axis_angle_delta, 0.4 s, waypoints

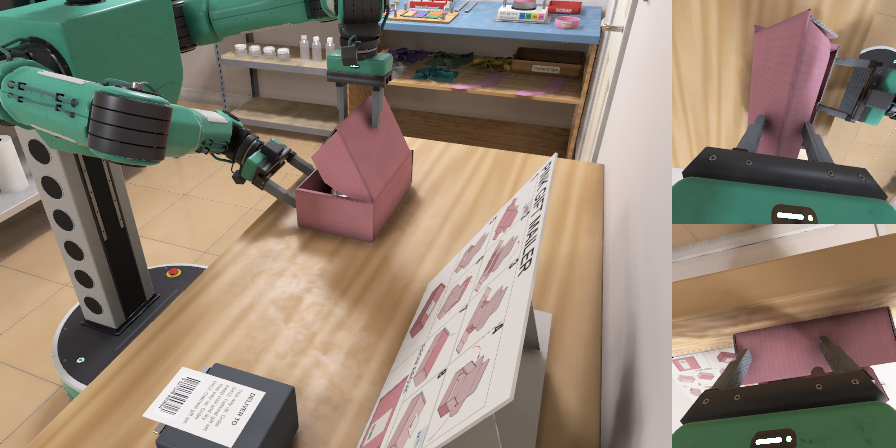R 556 -36 43, 89 0 -46, 1 100 1, 100. L 655 13 186, 0 0 -100, -100 1 0, 55. Base. Camera 994 -895 567, -34 77 -54, 92 38 -3

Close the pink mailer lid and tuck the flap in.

right position: 0.0 0.0 0.0
left position: -1.3 0.1 -1.5; rotation: -0.02 -1.00 -0.05 9.9; gripper: 5.4
base: 0.0 0.0 0.0
